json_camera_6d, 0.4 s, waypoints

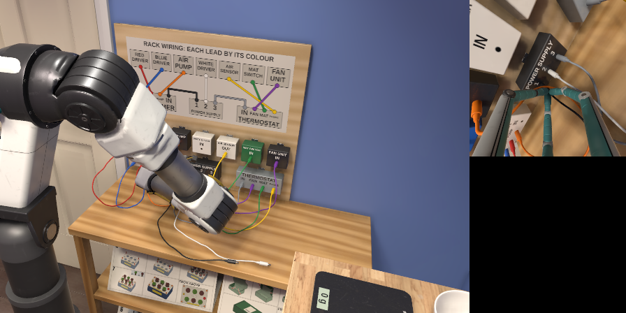R -177 71 1451, 21 22 95, -24 96 -17, 1, tips 0 -4 198, 4 8 199, -6 4 200. Base. Camera 1629, 4 -87 -50
{"arm": {"position": [-0.177, 0.071, 1.451], "rotation": [0.948, 0.192, -0.253, -0.240, 0.956, -0.172], "gripper": 0.001, "thumb": [0.000, -0.004, 0.198], "index": [0.004, 0.008, 0.199], "middle": [-0.006, 0.004, 0.200]}, "base": [0.000, 0.000, 0.000]}

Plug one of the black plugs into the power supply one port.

{"arm": {"position": [-0.178, 0.071, 1.436], "rotation": [0.948, 0.193, -0.253, -0.239, 0.957, -0.162], "gripper": 0.041, "thumb": [0.000, -0.027, 0.200], "index": [0.023, 0.014, 0.199], "middle": [-0.023, 0.013, 0.199]}, "base": [0.000, 0.000, 0.000]}
